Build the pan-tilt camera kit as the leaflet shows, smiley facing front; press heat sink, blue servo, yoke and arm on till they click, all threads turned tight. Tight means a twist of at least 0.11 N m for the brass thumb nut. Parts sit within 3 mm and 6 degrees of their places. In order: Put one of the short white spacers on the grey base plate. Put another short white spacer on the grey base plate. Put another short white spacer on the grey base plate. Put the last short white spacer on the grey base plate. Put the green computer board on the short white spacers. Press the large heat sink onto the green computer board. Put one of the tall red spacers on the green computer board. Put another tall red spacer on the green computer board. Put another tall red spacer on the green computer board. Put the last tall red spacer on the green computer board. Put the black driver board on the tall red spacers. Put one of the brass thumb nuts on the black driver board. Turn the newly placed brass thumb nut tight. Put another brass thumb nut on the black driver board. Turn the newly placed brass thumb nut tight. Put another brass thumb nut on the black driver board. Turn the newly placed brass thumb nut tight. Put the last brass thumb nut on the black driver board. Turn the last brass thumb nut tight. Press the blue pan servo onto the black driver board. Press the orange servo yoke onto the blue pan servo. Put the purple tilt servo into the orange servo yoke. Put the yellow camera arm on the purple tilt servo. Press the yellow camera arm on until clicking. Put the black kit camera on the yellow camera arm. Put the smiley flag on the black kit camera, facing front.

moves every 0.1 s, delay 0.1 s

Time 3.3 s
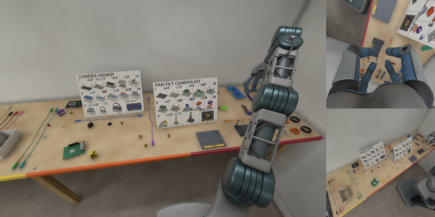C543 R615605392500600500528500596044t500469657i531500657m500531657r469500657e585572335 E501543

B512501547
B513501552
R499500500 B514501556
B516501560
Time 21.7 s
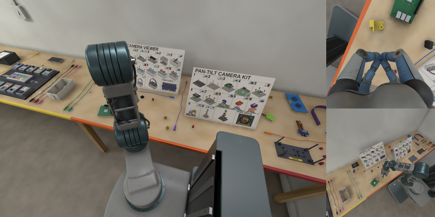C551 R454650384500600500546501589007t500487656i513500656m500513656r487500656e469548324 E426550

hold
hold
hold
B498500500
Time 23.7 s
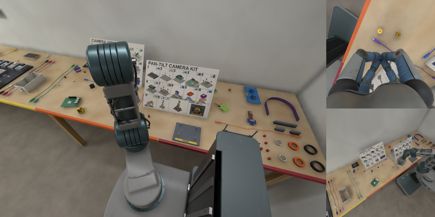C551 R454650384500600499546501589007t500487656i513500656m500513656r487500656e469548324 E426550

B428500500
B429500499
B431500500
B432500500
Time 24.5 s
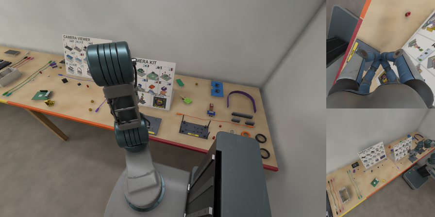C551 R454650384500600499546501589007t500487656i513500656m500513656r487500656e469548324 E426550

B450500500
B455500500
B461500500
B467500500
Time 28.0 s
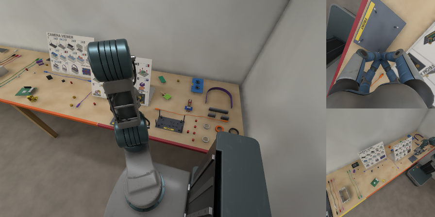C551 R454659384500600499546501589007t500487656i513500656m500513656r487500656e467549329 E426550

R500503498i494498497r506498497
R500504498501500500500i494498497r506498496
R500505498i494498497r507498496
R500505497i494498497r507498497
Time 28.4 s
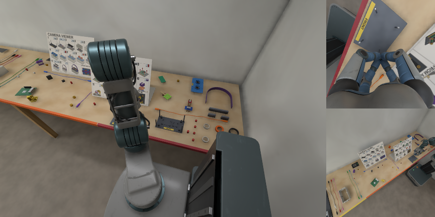C551 R454660383500600500546500589007t500487656i513500656m500513656r487500656e467549329 E426550

R500505497t500504498i494498497r506498497
R500504498i494498497r506498497
R500505499i494498497r507498497
R500505499i494498497r507498497
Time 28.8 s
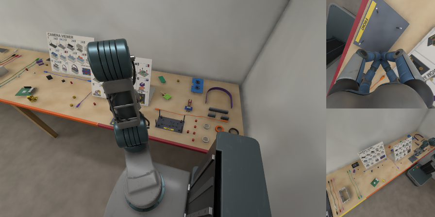C551 R454662382500600500546500589007t500487656i513500656m500513656r487500656e467549329 E426550

R500505500i494498497r507498497
R500505500i494498497r507498496
R500505500i494498497r507498496
R500505500i494498497r507498496
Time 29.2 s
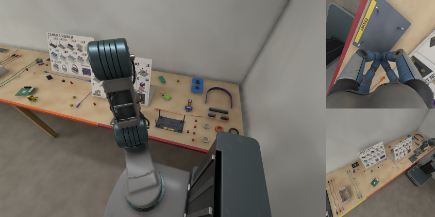C551 R454664382500600500546500589007t500487656i513500656m500513656r487500656e467549331 E426550

R499504500i494498497r506498497
R500505500i494498497r506498497
R500505500i494498497r506498497
R500505500i494498497r507498496
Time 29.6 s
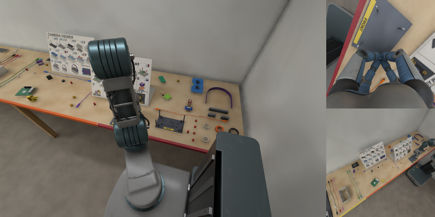C551 R454667382500600500546500589007t500487656i513500656m500513656r487500656e466550333 E426550

R500505500i494498497r507498496
R500505500i494498497r507498496
R500505500i494498497r506498497
R500505500i494498497r506498497
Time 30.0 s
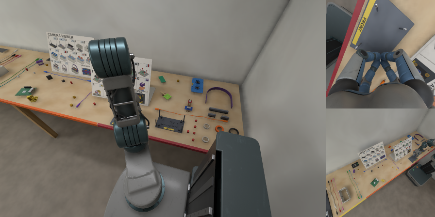C551 R454669382500600500546500589007t500487656i513500656m500513656r487500656e466550335 E426550

R500505500i494498497r506498497
R500505500i494498497r506498497
R500505500i494498497m500495497r506498497
R500505500i494498497r506498497
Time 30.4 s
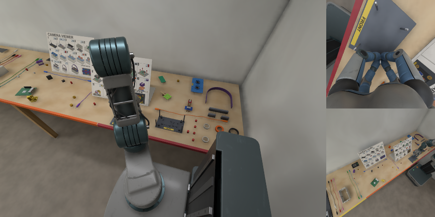C551 R454671382500600500546500589007t500487656i513500656m500513656r487500656e465551337 E426550

R500505500i494498497r506498497
R500505500i494498497r506498497
R500505500i494498497r507498497
R500504500i494498497r507498497
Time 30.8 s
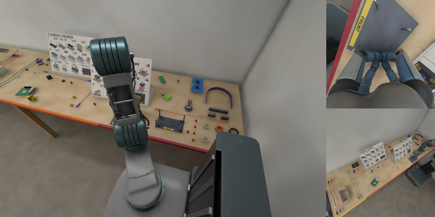C551 R454673382500600500546500589007t500487656i513500656m500513656r487500656e465551338 E426550

R500500500i494498497r507498497
Rt500503499i494498497r507498497
Rt500504498i494498497r507498496
Ri494498497r507498496
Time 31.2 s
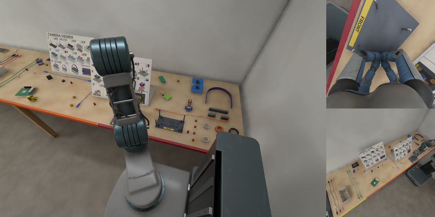C551 R454673382500600500546500589007t500487656i513500656m500513656r487500656e465551338 E426550

Ri494498497r507498497
Ri494498497r507498497
Rt500503499i495498498m500495499r505498498
Rt500501499i498499499m500498499r502499499
Rt500499500i501500500m500501500r499500500
Rt500497500i503500500m500503500r497500500
Rt500497500i503500500m500503500r497500500
hold
Rm500502500r498500500
hold
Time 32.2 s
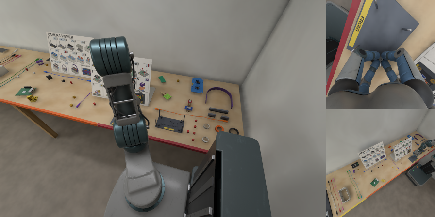C551 R454673382500600500546500589014t500484656i516500656m500516656r484500656e465551338 E426550

R500499500i501500500
R500495500
R500490500t500499500i502500500r499500500
R500483500t500498501i502500501m500502501r498500501
R499478500t500497501i502500501
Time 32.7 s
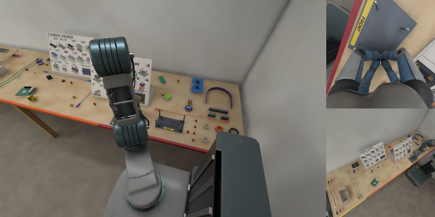C551 R454669382500600500546500589016t500483656i518500656m500517656r483500656e466550335 E426550

R499477500i502500501m500502501r498500501
R500479500m500502501r498500501
R500486500
hold
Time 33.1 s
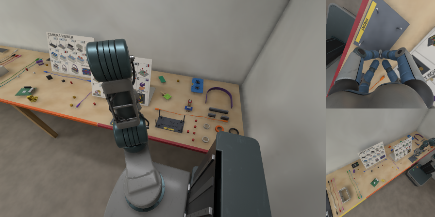C551 R454661382500600501546500589020t500480657i519500657m500519657r481500657e467549329 E426550

hold
hold
hold
R495492492500507499500
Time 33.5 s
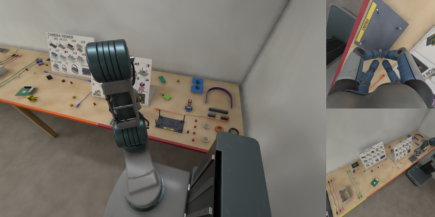C551 R454661382500600500546500589020t500480657i519500657m500520658r480500658e467549328 E426550

R488483487500515499500
R479476494500522500500
R475476509500526500500
R476483530499528500500
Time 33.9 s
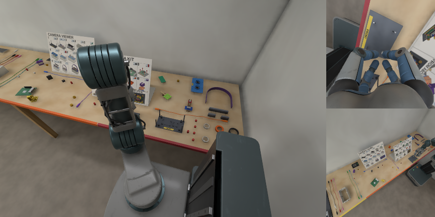C550 R448653380500600501565499576020t500480657i519500657m500520658r480500658e465548322 E426550

R480492544499529500500
R484499549500528500500
R486501547501526500500
R489500539501522500500
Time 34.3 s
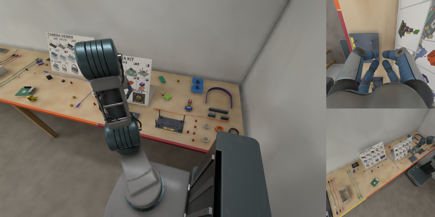C551 R440650397500600499590500543020t500480657i519500657m500520658r480500658e457551333 E426550

R492500531501517500500
R495500518501510500500
hold
R500500500
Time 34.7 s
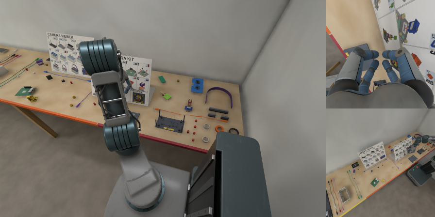C551 R437650408501600499597499524020t500480657i519500657m500520658r480500658e454556344 E426550

hold
hold
R500500500 B501500500
B505500500
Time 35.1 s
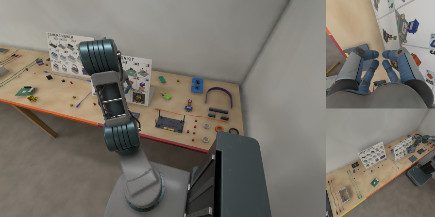C551 R437650408501600500597499524020t500480657i519500657m500520658r480500658e454555344 E426550

B511500500
B516500500
B522500500
B527500500
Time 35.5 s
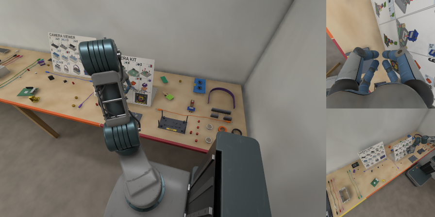C550 R437650408500600500597500524020t500480657i519500657m500520658r480500658e453555344 E426550

B532500500
B537500501
B542500501
B546500501
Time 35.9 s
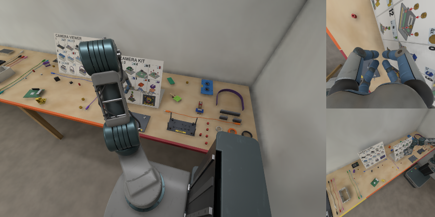C551 R437650408500600500597500524020t500480657i519500657m500520658r480500658e454555344 E426550

B550500500
B554500500
B558500500
B562500501
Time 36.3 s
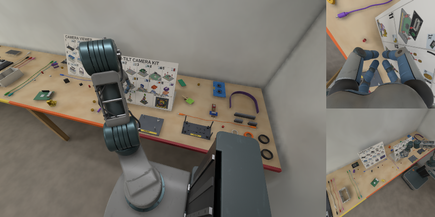C551 R437650408500600500597500524020t500480657i519500657m500520658r480500658e457555343 E426550

B564500501
B567500501
B569500501
B570500501
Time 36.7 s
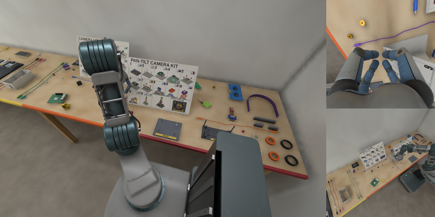C551 R437650408500600500597500524020t500480657i519500657m500520658r480500658e457555343 E426550

B571500501
B573500500
B573500500
B573500501
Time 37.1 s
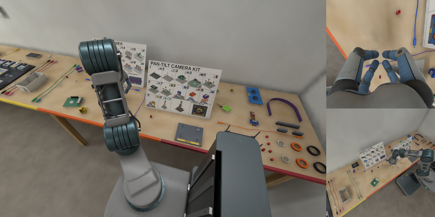C551 R437650408501600500597499524020t500480657i519500657m500520658r480500658e454555344 E426550

B573500501
B572500501
B570500501
B569500501
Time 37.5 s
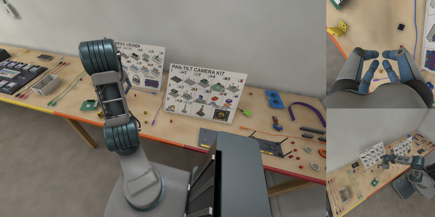C551 R437650408501600500597499524020t500480657i519500657m500520658r480500658e458555343 E426550

B567500500
B564500500
B561500501
B558500501
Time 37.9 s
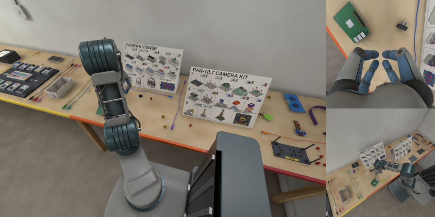C551 R437650408501600500597499524020t500480657i519500657m500520658r480500658e454555344 E426550

B555500501
B551500500
B546500500
B542500500
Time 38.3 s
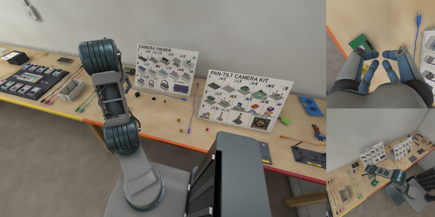C551 R437650408501600500597499524020t500480657i519500657m500520658r480500658e454555344 E426550

B537500500
B532500500
B527500501
B522500501
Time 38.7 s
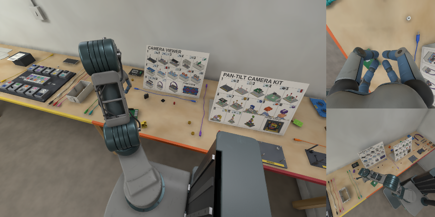C551 R437650408501600500597499524020t500480657i519500657m500520658r480500658e455555344 E426550

B517500500
B511500500
B505500500
hold
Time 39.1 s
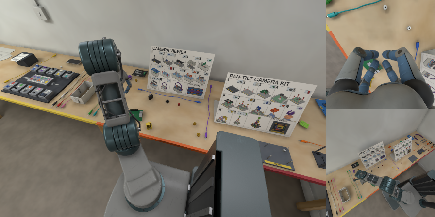C551 R437650408501600500597499524020t500480657i519500657m500520658r480500658e454555344 E426550

hold
hold
R500500502
R503500511
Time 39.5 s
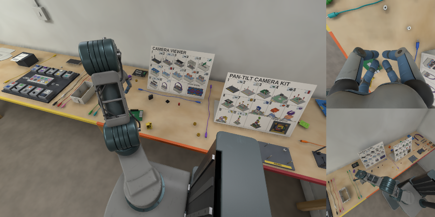C551 R437650408501600500597499524020t500480657i519500657m500520658r480500658e454556344 E426550

R506500522
R509501535
R511502544
R511508548
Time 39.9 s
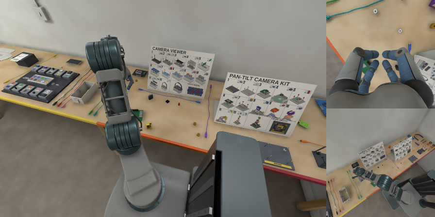C551 R440650421501600500597499524020t500480657i519500657m500520658r480500658e455562355 E426550

R508515545
R502523534
R497528522
R495527512501500501500
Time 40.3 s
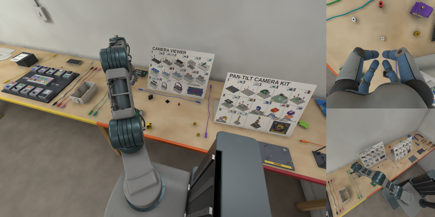C551 R442659436501600499597500524020t500480657i519500657m500520658r480500658e455575368 E426550

R495522506
R497512503
hold
hold
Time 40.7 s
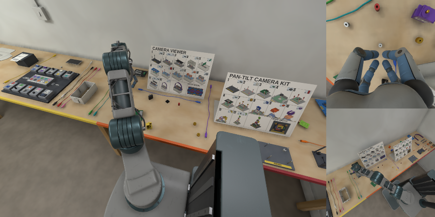C551 R441665438500600500597500524020t500480657i519500657m500520658r480500658e455578370 E426550

hold
hold
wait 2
R494507504
R487513507
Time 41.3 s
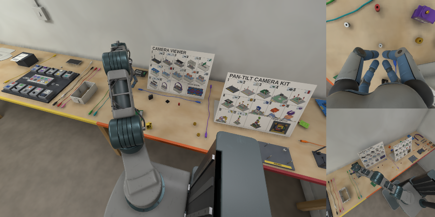C550 R440666438500600500597500524020t500480657i519500657m500520658r480500658e454579371 E426550

R486519507
R489520505
R495518503
R498514502
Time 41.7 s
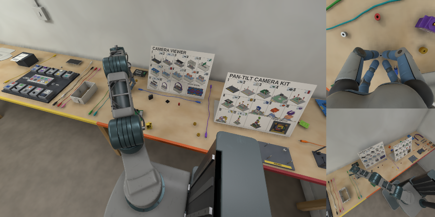C551 R435674440500600500597500524020t500480657i519500657m500520658r480500658e452586374 E426550

R500507500
R501502500
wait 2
R500502500t500504500i496500500m500495500r505500500
hold
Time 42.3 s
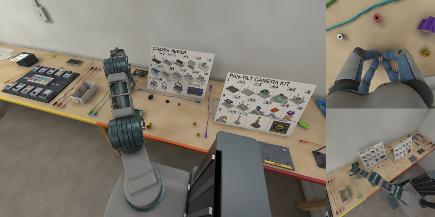C550 R435675441500600500597500524020t500480657i519500657m500519657r481500657e452587375 E426550

Rt500504500i495500500m500495500r505500500
Rt500501500i498500499m500498499r502500499
Rt500504498i493500497m500494497r507500497
Rt500506498i491500496m500491496r509500496
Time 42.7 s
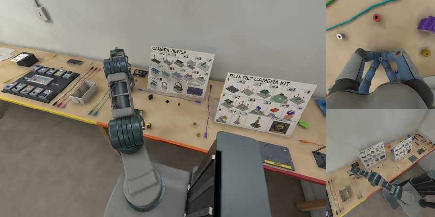C550 R435675441500600500597500524011t500485657i515500657m500514657r486500657e451587375 E426550

Rt500505498
hold
hold
R501489500
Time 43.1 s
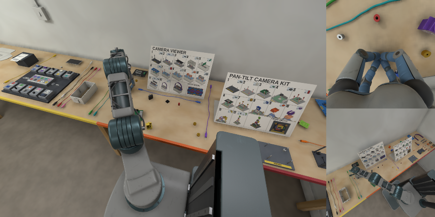C551 R435675441500600500597500524007t500487656i513500656m500512656r487500656e452587374 E426550

R501476500500501499500
R504461497500504499500
R508454492500509500500
R519456484500515500500
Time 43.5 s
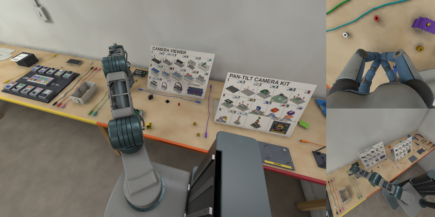C551 R436664440501600500598499520007t500487656i513500656m500512656r487500657e453580371 E426550

R528463476500519500500
R536476470499521500500
R540487466499521500500e520467471
R543495464499521500500e521471471
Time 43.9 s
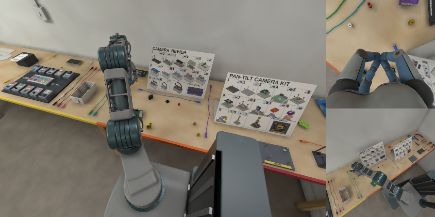C551 R449651430500600500600500492007t500487656i513500656m500512656r487500657e459564359 E426550

R544498464500521500500
R543500464500521499500
R542500464499521499500
R543500464499521500500
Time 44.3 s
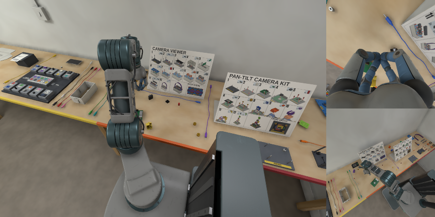C551 R467650414500600501593500463007t500487656i513500656m500512656r487500657e466555346 E426550

R544499464499521500500
R543499464499521500500
R543500464499521499500
R543500464499521499500
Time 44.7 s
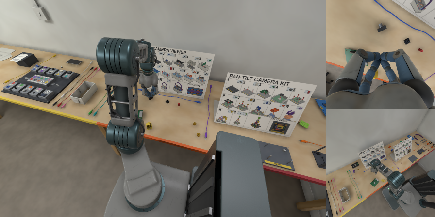C551 R485650399500600501577501436007t500487656i513500656m500512656r487500657e471551335 E426550

R543499465499521500500
R543499465499521500500
R543500464500521500500
R543500464500521499500
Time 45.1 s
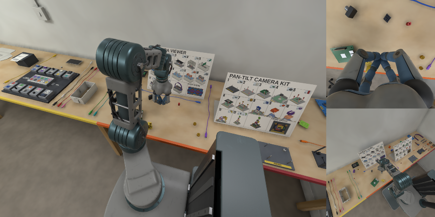C551 R503650384500600500554500416007t500487656i513500656m500512656r487500657e475549327 E426550

R543500464499521499500
R543500465499521500500
R543499465499521500500
R543499464500521500500
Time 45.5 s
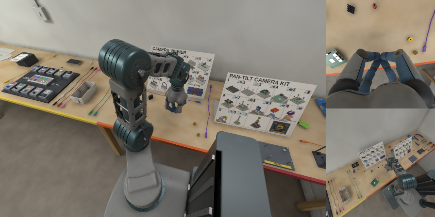C551 R519650371500600500529500404007t500487656i513500656m500512656r487500657e478548324 E426550

R542500464500521500500
R543500464499521500500
R543500465499521499500
R543499465500521499500
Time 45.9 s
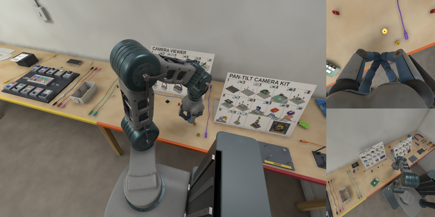C551 R539650353500600500495500400007t500487656i513500656m500512656r487500657e486548322 E426550

R542499465500520499500
R540500467500519500500
R537500470499518500500
R531500474499515500500
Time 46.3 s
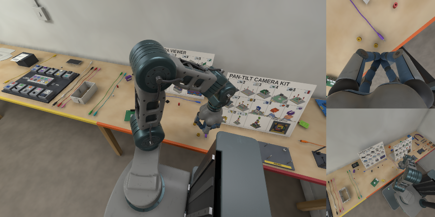C551 R556650339500600500467500406007t500487656i513500656m500512656r487500657e497549321 E426550

R523500480500511499500
R513500489500507499500
hold
hold
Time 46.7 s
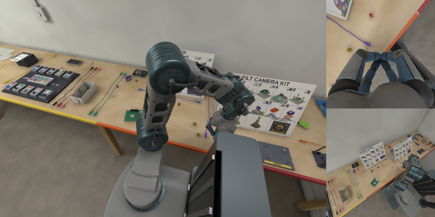C550 R564650332500600500454500411007t500487656i513500656m500512656r487500657e502549321 E426550

hold
hold
B497500500
B489500500
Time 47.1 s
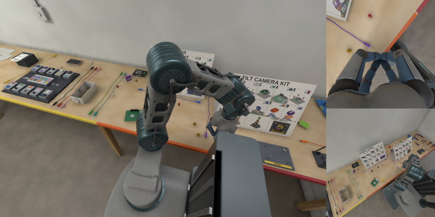C551 R564650332501600500453500412007t500487656i513500656m500512656r487500657e502549321 E426550

B477500500
R502500499 B465500499
B454500499
B446500499
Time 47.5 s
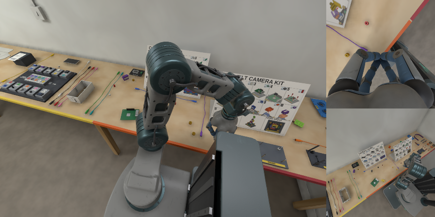C551 R564650332501600500453500412007t500487656i513500656m500512656r487500657e505549320 E426550

B441500499
B438500499
B437500499
B438500499
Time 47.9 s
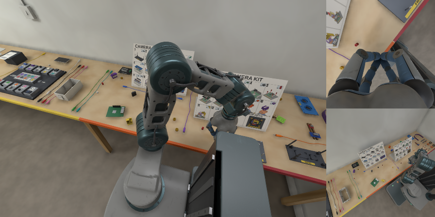C551 R564650332501600500453500411007t500487656i513500656m500512656r487500657e502549321 E426550

B443500499
B450500499
B459500499
B469500499
